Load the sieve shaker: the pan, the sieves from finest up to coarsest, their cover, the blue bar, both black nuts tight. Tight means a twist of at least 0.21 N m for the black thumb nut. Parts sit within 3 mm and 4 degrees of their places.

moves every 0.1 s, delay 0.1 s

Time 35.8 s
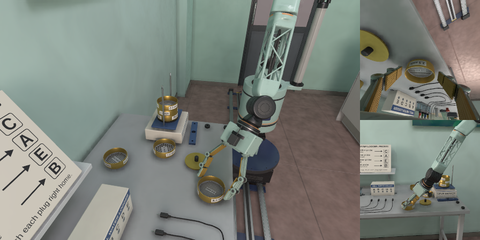C533 R538662392452579462562500422126e605497484

hold
hold
R501500500500500500466
hold
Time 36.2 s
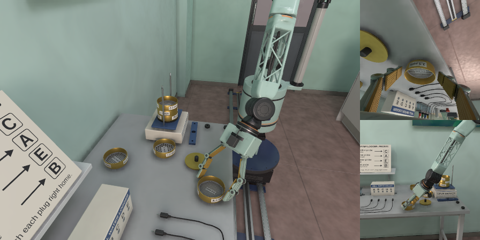C533 R537663392452579462562500422126e605498483

hold
hold
hold
hold
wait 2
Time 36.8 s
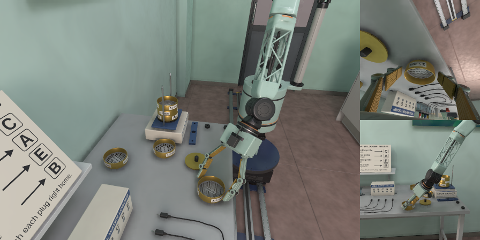C533 R537663392452579462562500422121e605498483

hold
hold
hold
hold
R499489502
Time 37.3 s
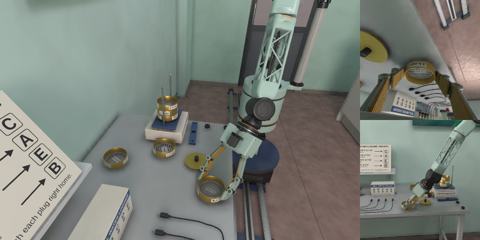C533 R537663392452579462562500422105e605498483

R498477506500501500500
R496466517500504499500
R494464528500508499500
R492466537501510500500
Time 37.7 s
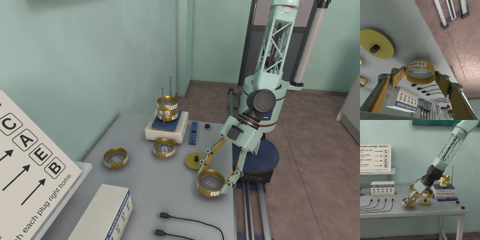C533 R537654395451579462560500420105e606491489

R491470541501512500500
R490473543501513500500
R490474544502513501500
R490476545502513501500
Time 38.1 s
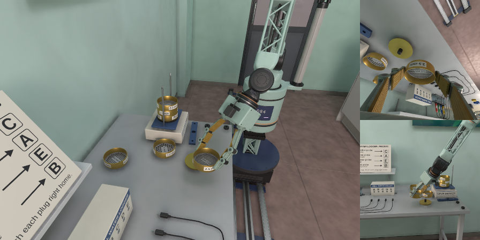C533 R533640412446579469547498412105e609479502

R490477546502513500500
R489476547502513500500
R489477546502514500500
R490478546502514500500
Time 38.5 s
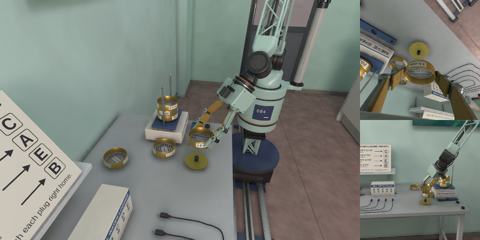C533 R529629432442579480531498405105e612470514

R490479547502514500500
R488479546502514501500
R487479546502514501500
R486480547502514500500
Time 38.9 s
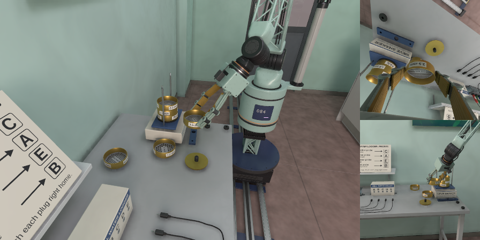C533 R525619452439579491512498401105e614463525

R485482547502513500500
R483487546502513500500
R479491546502513501500
R475497541501511501500
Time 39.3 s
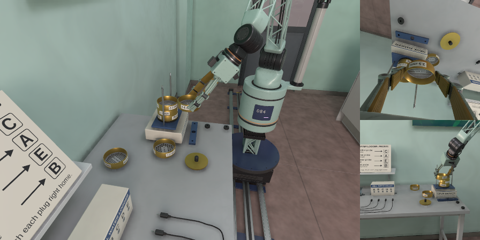C533 R518612472439579503494499400105e615458536

R473502534501509501500
R476504522
R482503511502503501500
R490501505
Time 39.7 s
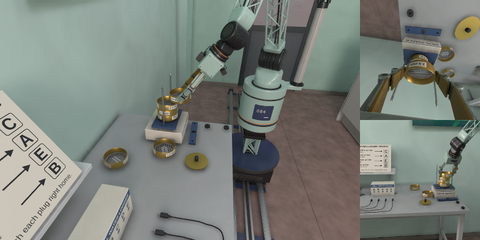C533 R508612487440579510482499402105e609458540

hold
hold
hold
R491500501
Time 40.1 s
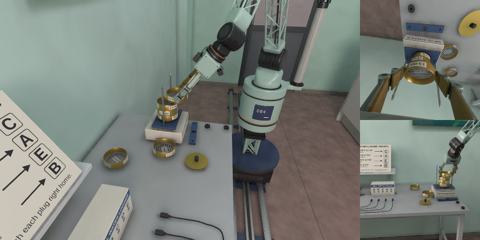C533 R505612488440579512480500402105e608459539

R482500503
R477501504
R477501504
R481505504
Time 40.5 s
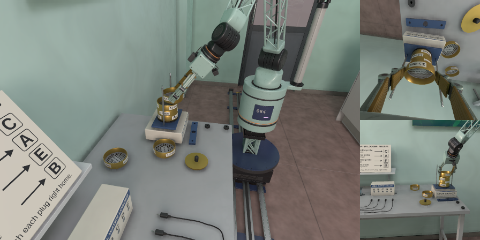C533 R499612489440579513480501402105e604460539

R488508503
R495508501
R499508500
R500507500
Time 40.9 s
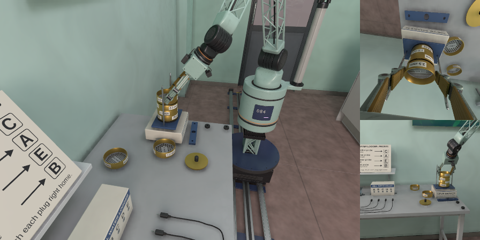C533 R493615490440579513480501402105e599462538

R500506500
R501504500
hold
hold
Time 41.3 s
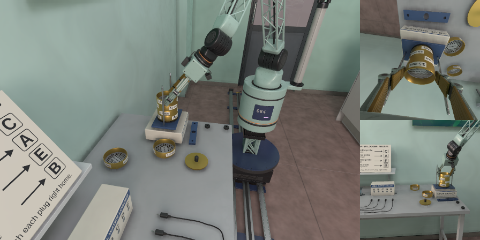C533 R493618490439579512480500402105e598463536

R500500500
hold
hold
hold
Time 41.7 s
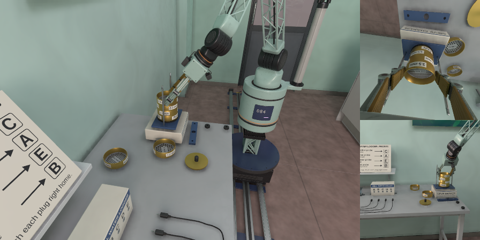C533 R493618490440579512480500402105e599463536

R500500500500500500510
R500500500500500500508
hold
hold
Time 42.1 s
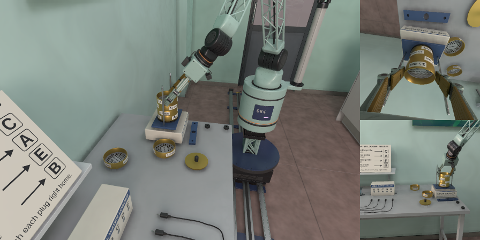C533 R493618490439578512480500402113e599463536

hold
hold
R508494498
R515486494500499499500
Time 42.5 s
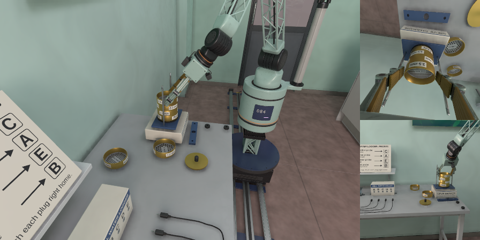C533 R493618490439579512480500402113e599463536

R510477484500497500500
R496474474500494500500
R480480469500492499500
R466488470500492500500
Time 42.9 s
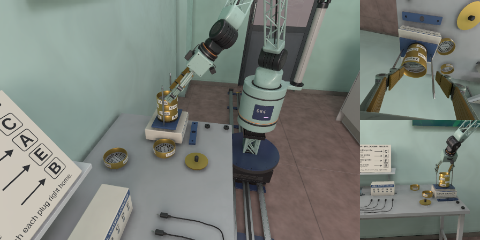C533 R495608482439579508487500401113e604460539

R457496470500492500500
R457497471499491501500
R457501472498491502500
R458505471498492503500
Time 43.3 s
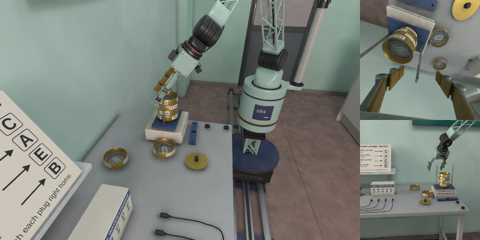C533 R477606469440580502499502400113e595466534

R459511469498493503500
R463516469498493502500
R468523468498493503500
R473528469498494503500
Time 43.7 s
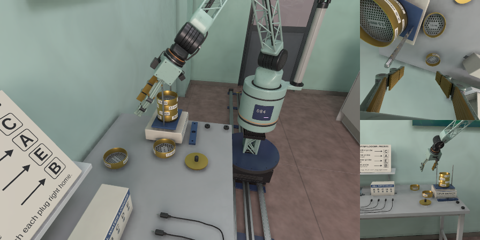C533 R460612455440580496508501400113e583475527

R477534470498494503500
R479538474499494502513
R482542477499494502500
R483544480498494502500
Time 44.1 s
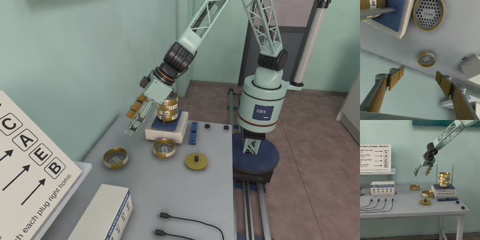C533 R451627443439579491516502401115e572488517

R485543484498494502500
R486539488498495502500
R489529492
R492519496498498501500
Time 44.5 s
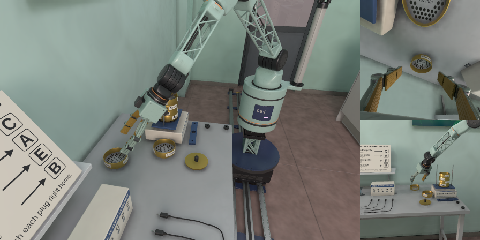C533 R445645436439578487522501403126e563501509

R496509499
hold
hold
R496507499
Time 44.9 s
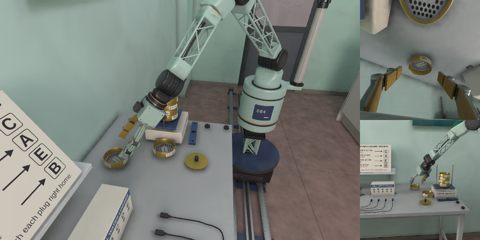C533 R443648435439578485524500403126e560505508

R492515498
R489521497
R488521497
R489520497
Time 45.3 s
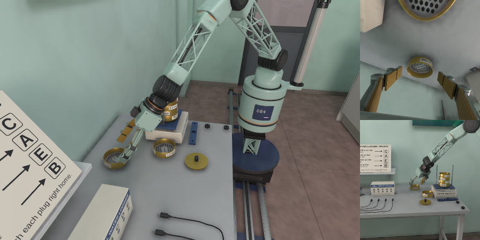C533 R440655434439578485524500403126e557510506

R491517498
R494513498
R495511499
R497506499
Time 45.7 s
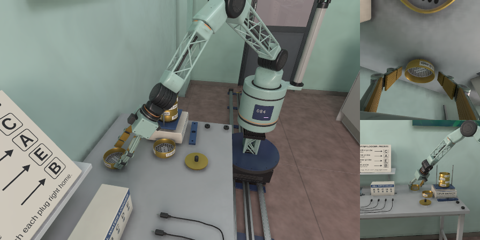C533 R436662434439578485524500403126e553516504

hold
hold
R500500500500500500466
hold
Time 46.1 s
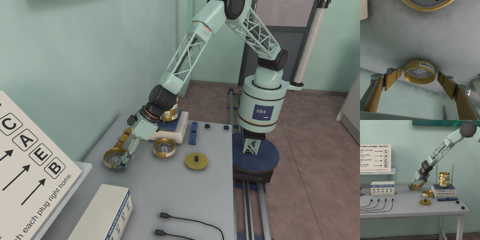C533 R436663433439578485524500403126e552517504

hold
hold
hold
hold
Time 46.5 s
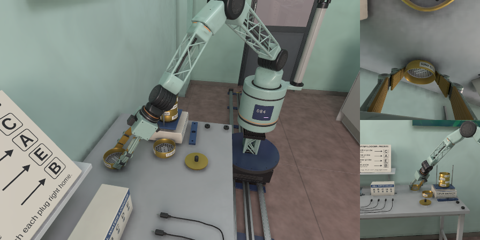C533 R436663433439578485524500403105e552517504

hold
hold
R503487501
R507474502500501500500
R520464504501502500500
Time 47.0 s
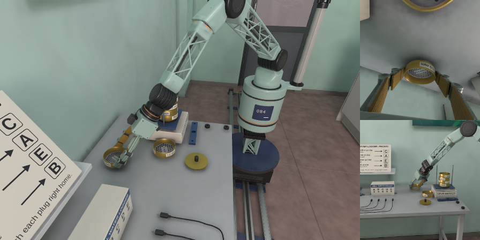C533 R436660434438577485524500403105e553516504

R531464506501504499500
R540462507501506500500
R543465508501506499500
R544470509502507499500
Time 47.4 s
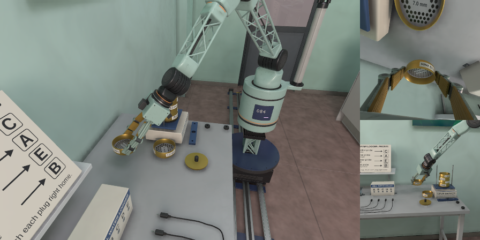C533 R450643436437577487518499402105e564501508

R545471510502507498500
R546471510502507498500
R546472512501507498500
R546473513501507499500
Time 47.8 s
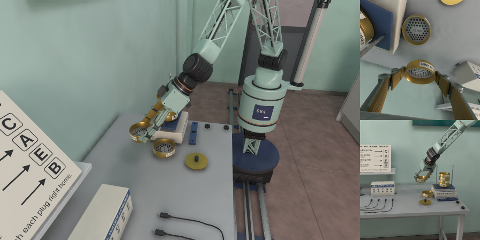C533 R470630440436577493509499400105e580487511

R545473515502507499500
R544472518502507498500
R542473521502507498500
R540474525501506498500
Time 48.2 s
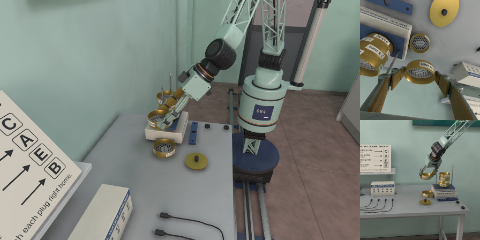C533 R490617447436577498501498400105e595475517

R538475529501506498500
R534475535502507498500
R529478541502508499500
R522484546502508499500
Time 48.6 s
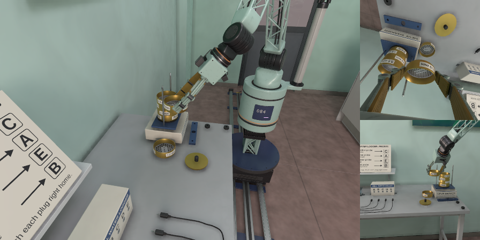C533 R505606460436577503493498400105e608463528

R514491550502507498500
R502499550502507498500
R493504546501507499500
R487506530
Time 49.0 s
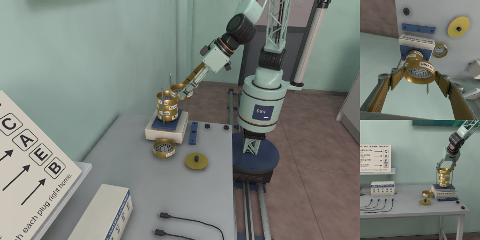C533 R510603482437578509484498401105e614456541

R485505516
R490503506502502500500
hold
hold
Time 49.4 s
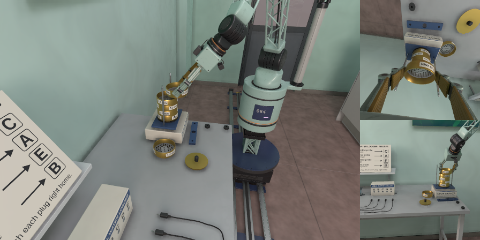C533 R505605488439578512480500402105e611456543

hold
R491500502
R482500503
R477502504
